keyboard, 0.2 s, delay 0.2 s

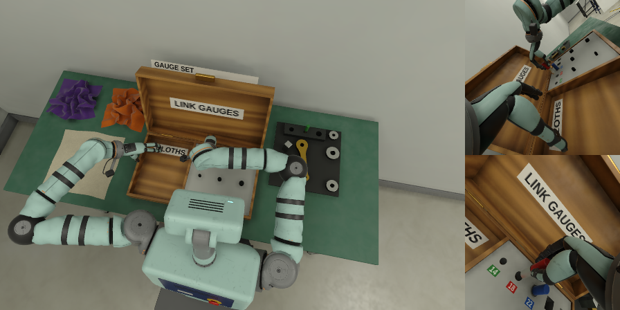R -87 988 405, 0 100 0, 19 0 98, 9, tips 13 28 104, 18 50 105, 3 49 104. L -327 980 380, 24 97 9, -90 26 -36, 81, tips 13 10 103, 18 -89 104, 3 -90 105. Base. Camera 1107, 0 93 36, 100 0 0

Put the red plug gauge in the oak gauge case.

R> s1 x9
